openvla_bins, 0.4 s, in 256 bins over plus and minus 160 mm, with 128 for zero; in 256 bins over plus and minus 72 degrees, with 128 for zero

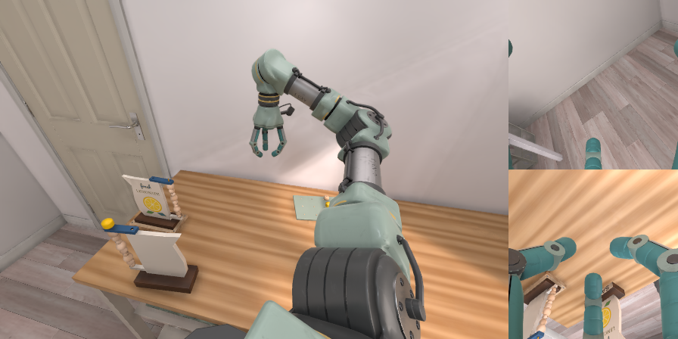R 40 -61 632, 0 83 56, 8 56 -83, 36, tips 0 -26 146, 22 13 146, -22 13 146. L -567 275 -172, -83 -7 56, 51 -50 70, 142, tips 0 82 147, 71 -41 147, -71 -41 147. Base. Head -56 33. Camera 1372, 0 -84 -54

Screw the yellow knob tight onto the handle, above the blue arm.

148 125 131 128 126 127 64 128 128 128 128 128 128 128 128 128 128 128 128 128 128 128 255 128 128 128 128 128 128 128 128 128 128 128 128 128 128
